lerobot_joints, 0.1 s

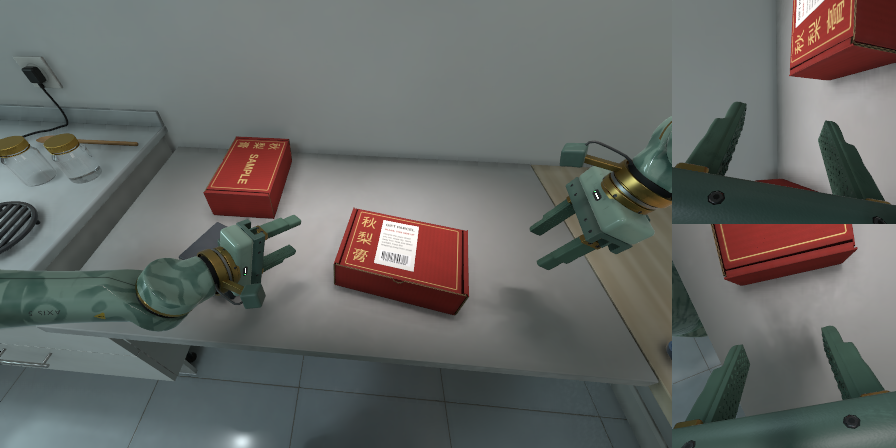R joints 123 75 -122 113 127 -79 -20, 433 -333 181, 9 29 -95, 96 -26 1, 60. L joints 74 54 -104 125 -19 -37 15, 477 82 147, 69 -67 -28, -18 21 -96, 60. Torso joints 333. Base. Head 0 48. Camera 147 0 547, 67 0 -74, 0 -100 0
{"right_j1.pos": 122.6, "right_j2.pos": 74.9, "right_j3.pos": -121.9, "right_j4.pos": 112.8, "right_j5.pos": 127.2, "right_j6.pos": -79.0, "right_j7.pos": -19.8, "right_grip.pos": 54, "left_j1.pos": 74.4, "left_j2.pos": 54.5, "left_j3.pos": -104.3, "left_j4.pos": 125.3, "left_j5.pos": -19.1, "left_j6.pos": -36.8, "left_j7.pos": 15.5, "left_grip.pos": 55, "t1.pos": 332.9, "forward.pos": 0.0, "left.pos": 0.0, "turn_left.pos": 0.0, "pan.pos": 0.0, "tilt.pos": 47.9}

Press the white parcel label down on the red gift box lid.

{"done": true}
